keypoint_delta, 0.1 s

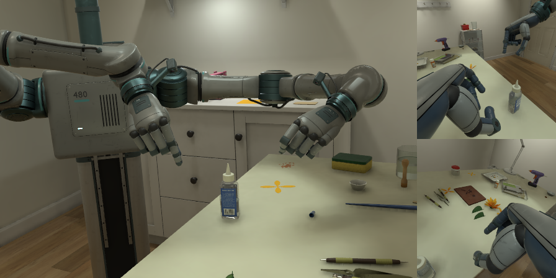R -75 231 810, 39 92 4, 10 0 -99, 19, tips 15 21 122, 15 74 123, 6 36 87, -9 32 79, -18 32 70. L 142 260 872, -58 79 20, 53 18 83, 13, tips 17 -25 104, 17 -70 105, 7 -37 87, -8 -31 78, -18 -32 70. Camera 400, -1 24 97, 100 6 0

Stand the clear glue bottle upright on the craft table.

R500500500500500496499500505t500500500i500500499r500500500l500500501 L504502496517509499515509512t500498500i500504500m499500500r500500499l500500501
